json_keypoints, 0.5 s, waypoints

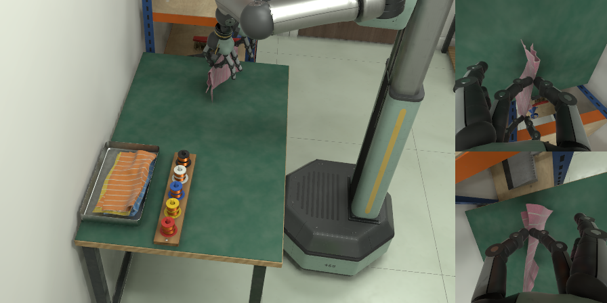R 513 -96 148, 25 -27 -93, -96 7 -28, 0, tips 0 -13 146, 23 77 145, 0 4 148, -23 86 142. L 550 60 157, 17 -17 -97, 97 -16 19, 0, tips 0 13 146, 23 -77 145, 0 -4 148, -23 -87 142. Base. Camera 329 1598 1294, 7 -70 -71, -99 -14 4
{"right": {"points": [482.7, -64.0, 259.8, 522.1, -97.0, 150.9, 502.9, -95.6, 145.3], "thumb": [0.0, -12.8, 146.2], "index": [23.0, 77.2, 145.0], "middle": [0.0, 3.8, 147.9], "ring": [-23.0, 86.3, 141.8]}, "left": {"points": [530.0, 79.9, 273.8, 559.7, 58.5, 159.1, 540.4, 61.6, 155.2], "thumb": [0.0, 13.2, 146.3], "index": [23.0, -77.4, 144.7], "middle": [0.0, -4.3, 147.8], "ring": [-23.0, -86.8, 141.5]}, "base": [0.0, 0.0, 0.000]}

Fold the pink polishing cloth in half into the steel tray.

{"right": {"points": [529.0, -32.6, 288.3, 568.5, -71.0, 181.2, 549.8, -67.5, 175.0], "thumb": [0.0, -1.8, 141.7], "index": [23.0, 77.6, 144.9], "middle": [0.0, -10.3, 140.9], "ring": [-23.0, 88.5, 140.3]}, "left": {"points": [585.1, 99.6, 293.1, 617.4, 76.1, 179.5, 598.6, 81.2, 174.8], "thumb": [0.0, 0.9, 141.4], "middle": [0.0, 10.4, 140.9], "ring": [-23.0, -88.1, 140.8]}, "base": [0.1, 0.2, 0.000]}
